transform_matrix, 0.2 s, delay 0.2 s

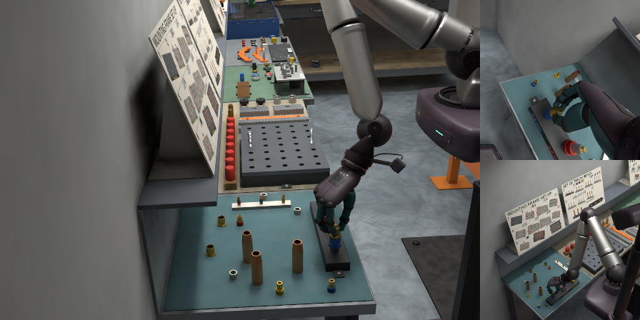R 394 131 90, 0 0 -100, 90 44 0, 12, tips 15 33 124, 24 59 125, 6 60 125, -10 43 56, -22 41 51. Base. Camera 650 1075 753, -5 -89 -45, -100 8 -6
matrix: -0.438 0.899 0.000 0.394 0.899 0.438 -0.001 0.131 -0.001 0.000 -1.000 0.090; gripper: 0.012; thumb: 0.015 0.033 0.124; index: 0.024 0.059 0.125; middle: 0.006 0.060 0.125; ring: -0.010 0.043 0.056; little: -0.022 0.041 0.051
base: 0.000 0.000 0.000

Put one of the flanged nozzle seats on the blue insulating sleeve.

matrix: -0.446 0.895 0.000 0.394 0.895 0.446 -0.001 0.131 -0.001 -0.001 -1.000 0.089; gripper: 0.010; thumb: 0.015 0.032 0.124; index: 0.024 0.060 0.125; middle: 0.006 0.061 0.125; ring: -0.010 0.042 0.056; little: -0.021 0.041 0.052
